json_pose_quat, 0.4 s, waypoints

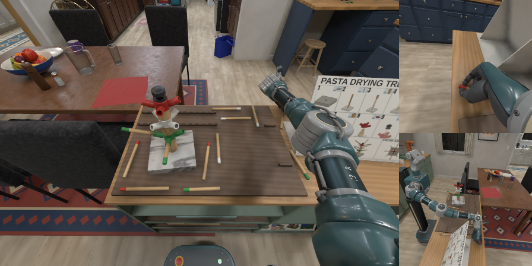R 735 -435 14, 43 -20 -88, -41 -91 1, 2, tips 16 35 123, 16 59 125, 7 45 65, -10 42 58, -22 41 53. Base. Head 0 50. Camera 131 -3 534, 64 0 -77, 0 -100 0
{"arm": {"position": [0.735, -0.435, 0.014], "rotation": [0.057, 0.949, -0.200, 0.237], "gripper": 0.002, "thumb": [0.016, 0.035, 0.123], "index": [0.016, 0.059, 0.125], "middle": [0.007, 0.045, 0.065], "ring": [-0.010, 0.042, 0.058], "little": [-0.022, 0.041, 0.053]}, "base": [0.000, 0.000, 0.000], "head": [-0.001, 0.873]}

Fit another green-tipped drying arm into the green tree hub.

{"arm": {"position": [0.733, -0.431, 0.019], "rotation": [0.058, 0.949, -0.200, 0.236], "gripper": 0.005, "thumb": [0.016, 0.032, 0.123], "index": [0.016, 0.061, 0.125], "ring": [-0.011, 0.042, 0.058], "little": [-0.021, 0.041, 0.053]}, "head": [-0.003, 0.872]}
